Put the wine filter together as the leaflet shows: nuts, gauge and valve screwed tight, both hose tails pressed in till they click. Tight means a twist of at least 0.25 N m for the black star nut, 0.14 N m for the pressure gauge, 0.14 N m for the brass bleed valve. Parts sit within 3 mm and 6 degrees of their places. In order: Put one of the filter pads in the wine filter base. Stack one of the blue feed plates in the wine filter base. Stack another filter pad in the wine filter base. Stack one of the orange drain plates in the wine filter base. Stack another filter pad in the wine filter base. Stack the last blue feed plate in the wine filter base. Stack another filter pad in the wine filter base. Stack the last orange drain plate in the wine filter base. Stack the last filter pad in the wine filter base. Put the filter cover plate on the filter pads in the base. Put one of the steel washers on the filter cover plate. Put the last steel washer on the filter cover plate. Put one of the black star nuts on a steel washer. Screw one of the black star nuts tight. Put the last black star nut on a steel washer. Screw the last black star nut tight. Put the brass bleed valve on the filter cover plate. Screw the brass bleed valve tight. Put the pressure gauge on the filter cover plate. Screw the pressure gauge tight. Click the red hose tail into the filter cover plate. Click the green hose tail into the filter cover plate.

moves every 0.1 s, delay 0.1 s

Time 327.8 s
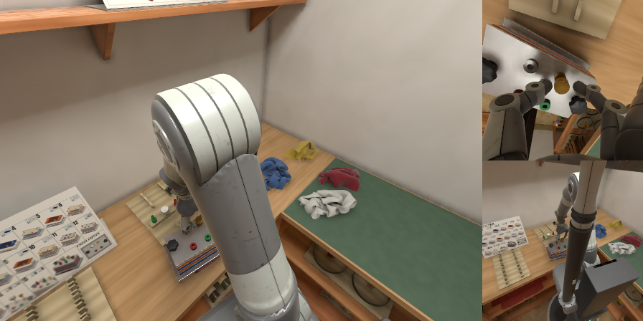C541 R459674362505599510540489591035t500470676i530624657m500528678r470623659e492532299 E465541

R501500500500458500500
R500499500500459500500
R500499500499460500500
R501500500499461500500
R501500500500461501500
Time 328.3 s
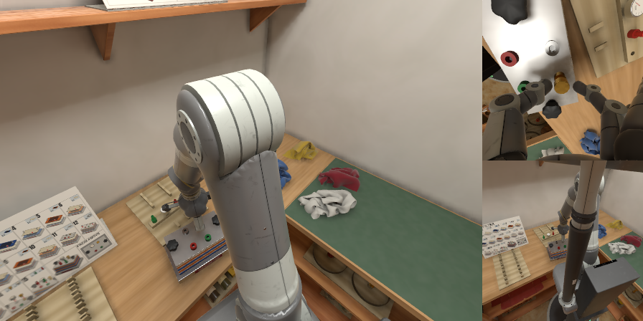C541 R459674362496599511460489591035t500470676i530624657m500528678r470623659e498531301 E465541

R501500500500460501500
R501500501500460500500
R500500501500460500500
R500501500499459500500
R500500501499458500500
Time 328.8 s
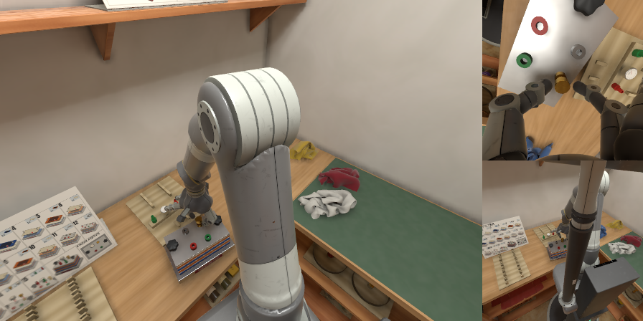C541 R459674361489599505408488537035t500470676i530624657m500528678r470623659e503531304 E465541

R500500501500469500500
R500500500500487500500
hold
hold
Rr500502498
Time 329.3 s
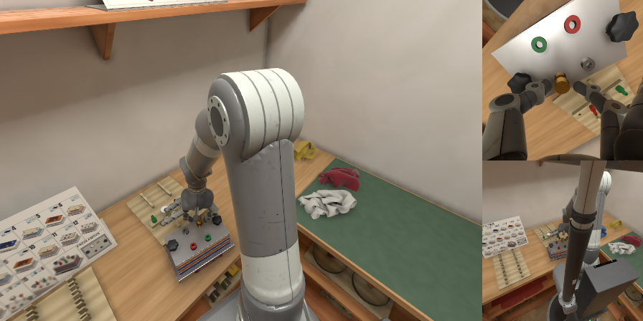C541 R459674362489599499401489494035t500470676i530624657m500528678r470623659e505532308 E465541

R500500500500500500500t500504500m500495500
hold
Rt500504500
Rt500504500m500495500
Rt500504500
Rt500502500m500497499
Rt500509497i500497502m500486495r500499500
